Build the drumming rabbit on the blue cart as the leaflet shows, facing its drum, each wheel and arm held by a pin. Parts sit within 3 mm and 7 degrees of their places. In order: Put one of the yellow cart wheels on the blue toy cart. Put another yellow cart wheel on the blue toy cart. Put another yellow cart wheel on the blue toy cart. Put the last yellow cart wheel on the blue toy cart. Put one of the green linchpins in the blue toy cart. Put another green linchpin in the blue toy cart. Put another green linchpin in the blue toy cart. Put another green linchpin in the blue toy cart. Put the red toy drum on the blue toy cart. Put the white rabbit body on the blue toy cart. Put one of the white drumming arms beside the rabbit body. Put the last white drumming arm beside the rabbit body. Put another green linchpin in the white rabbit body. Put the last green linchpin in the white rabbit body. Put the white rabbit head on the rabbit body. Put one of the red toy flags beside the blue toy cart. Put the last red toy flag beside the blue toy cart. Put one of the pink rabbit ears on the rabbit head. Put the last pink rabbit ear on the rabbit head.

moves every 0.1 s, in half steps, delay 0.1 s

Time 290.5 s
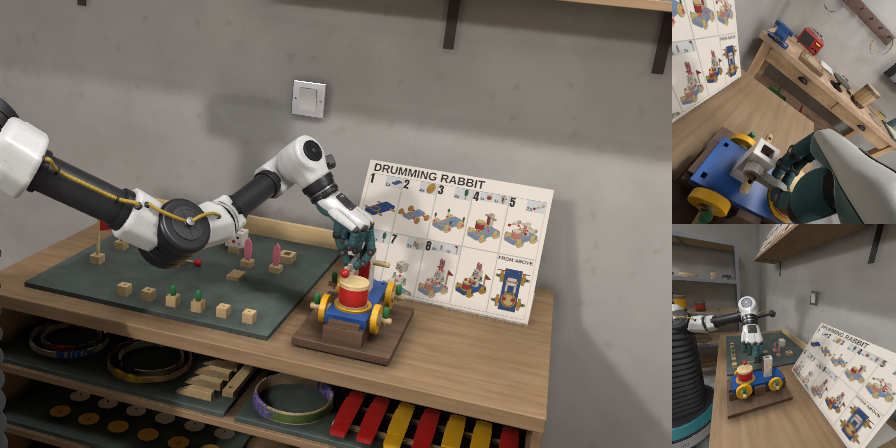C519 R522636603506600499594494466007t515536624i524557625m506558625r490543556l478542551e444612553

Rt500505499i499497499m500497499
Rt500499500i500501500m500501500
Rt500497500i500503500m500503500
Rt500496500i500505500m500505500
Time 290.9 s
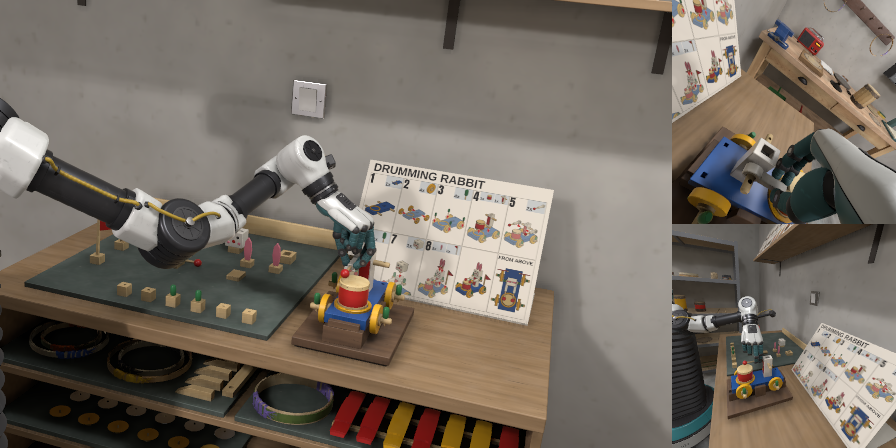C519 R522636603506600499594494466010t515534624i524558626m506559626r490543556l478542551e444612553

Rt500495500i500506500m500506500r500499502l500500502
Rt500497500m500504500r500498506l501498505
Rr500498504l501497505
Rr500499507l501498505
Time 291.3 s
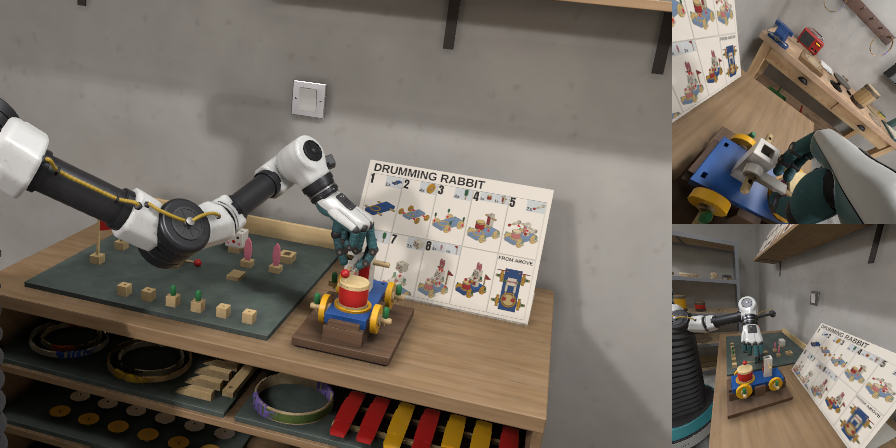C519 R522636603506600499594494466020t515529624i524564626m506565625r490541559l478541554e444612553

Rr500499505l500500503
Rr500499505l500500502
Rr500500502l500500502
Rr500500501
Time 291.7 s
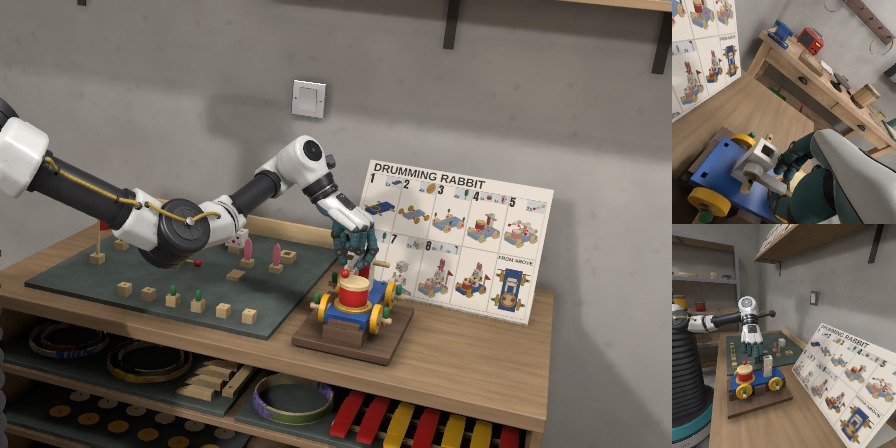C519 R522636603506600499594494466020t515529624i524565626m506565625r490540566l478539558e444612553

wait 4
R498496495
hold
hold
hold
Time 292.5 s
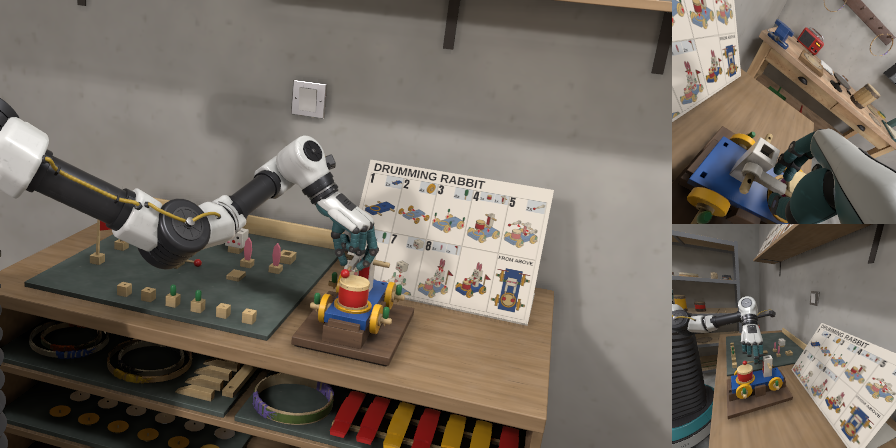C519 R523636603506600499594494466020t515529624i524565626m506565625r490540566l478539559e444612553

R494470500500498500500t500498500i500501500m500501500
R485446505500494500500
R464426519500484500500
R440428532500474500500
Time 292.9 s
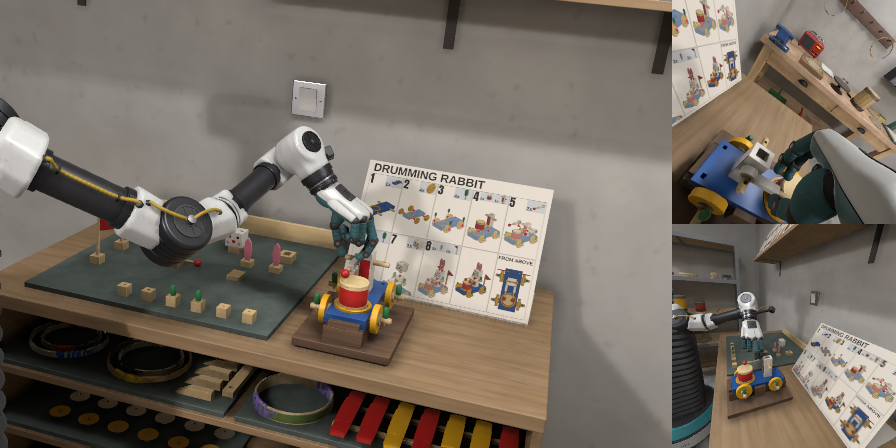C519 R520629605506600499595494471023t514528624i524566626m506566625r490540566l478539559e445610553

R422444540500464500500
R416468544500460500500
R414500546499460502500
R413522548499460502500
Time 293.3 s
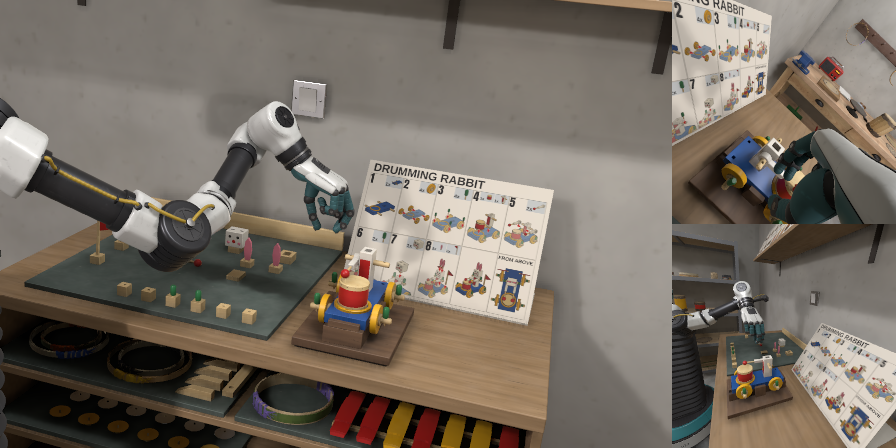C519 R505622613507600500600493495023t514527624i524566626m506566625r490540566l478539559e444613550

R412534549499460502500
R415536548499460502500
R414536550501458503500
R415536548502460501500
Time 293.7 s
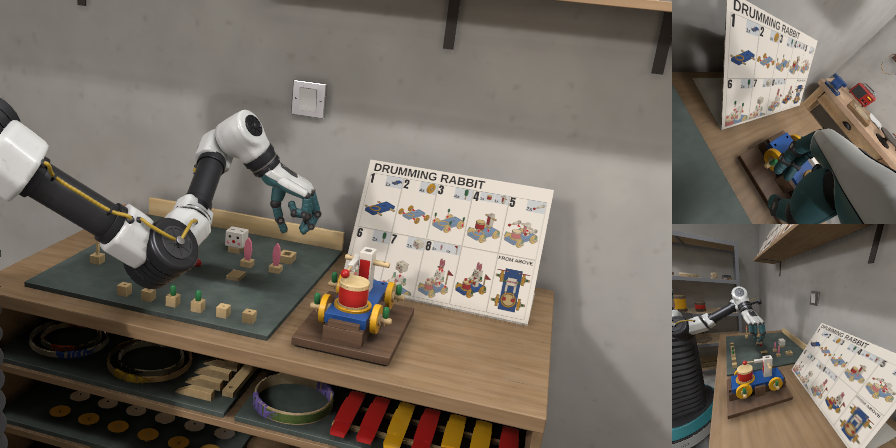C519 R488629623506600501597494523023t514527624i524566626m506566625r490540566l478539559e438621549

R413536548500460500500
R413536548500460500500
R415534548499460502500
R416534546502460501500
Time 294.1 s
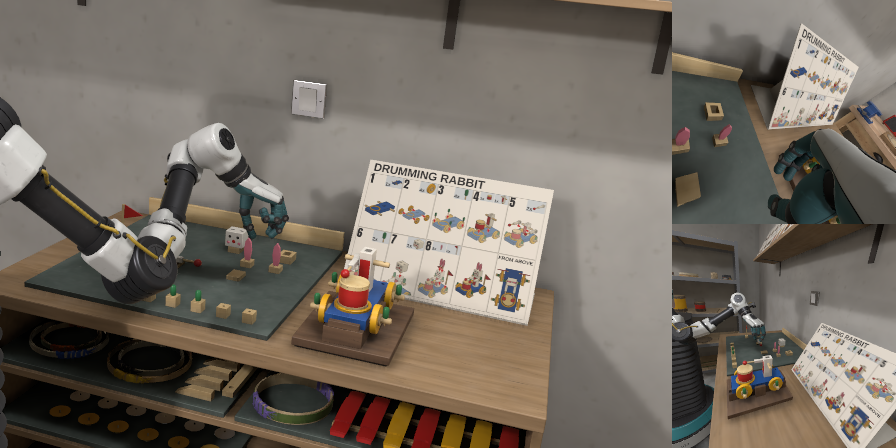C519 R472637633505600503588494548023t514527624i524566626m506566625r490540566l478539559e428630552

R415536548500460500500
R416536546500460500500
R415536548499460502500
R416536546501460503500
